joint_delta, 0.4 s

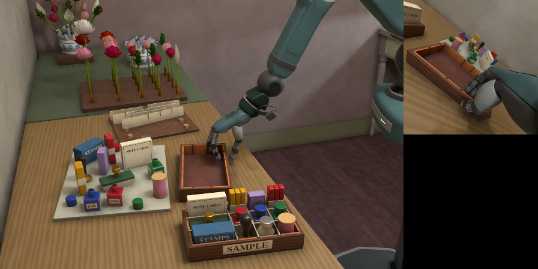R joints -14 34 119 -15 6, 581 149 40, 5 8 -99, 99 15 7, 22, tips 15 29 124, 21 66 125, 4 65 125. Torso joints 618. Base. Camera 513 1244 637, 11 -89 -44, -99 -11 -2

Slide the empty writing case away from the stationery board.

R500502500498500490t500505500i500495500m500495500
